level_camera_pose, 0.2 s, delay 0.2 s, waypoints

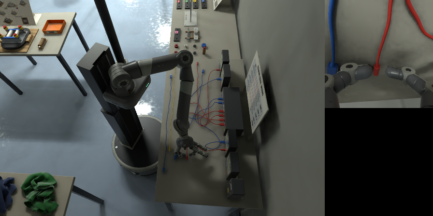R 45 1495 502, 12 89 -43, 99 -12 4, 21, tips 0 -23 158, 30 125 156, 0 21 160, -30 125 157. Base. Camera 1507, -7 86 51, 100 8 0
R511874376512589457599488504021t500500500i500500500m500500500r500500500 B500500500

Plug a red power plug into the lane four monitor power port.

R511875376512589457599488503021r500500501
